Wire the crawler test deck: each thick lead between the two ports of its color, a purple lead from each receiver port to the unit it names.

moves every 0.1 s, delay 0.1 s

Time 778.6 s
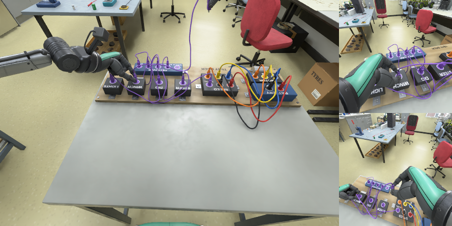C551 R520530367446584502504500600002t514535625i516559626m507545565r490542558l478541553e600522282 L462586363558581505507502400002t516465624i517442626m507455563r490457556l478458551e382535271 E500540

L502508501499505501500e503497504
L501508501499502501500
L500508500499496501500
L500508500499496500500
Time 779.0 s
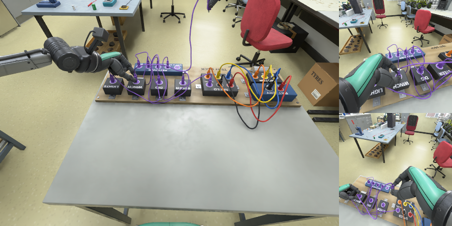C551 R520530367446584502504500600002t514535625i516559626m507545565r490542558l478541553e600522282 L463586363558581504505502400002t517466624i517442626m507455563r490457556l478458551e382534271 E500540

L501508500499500500500
L501508501499502500500
hold
hold
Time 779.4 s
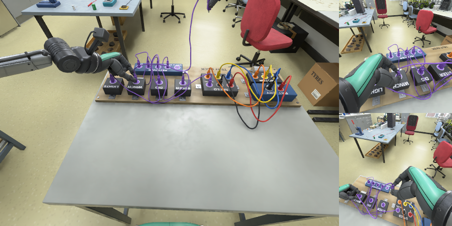C551 R520530367446584502504500600002t514535625i516559626m507545565r490542558l478541553e600522283 L463586363558581505507502400002t517466624i517442626m507455563r490457556l478458551e382535271 E500540

L500506500
L500504500499501501500t500489497i501511496m500500502r500501502l500501501
L500502500t499498499i499501498m499501507r500501504l501502506
L501501501499502501500t499504500i499495499r500503507l501502505
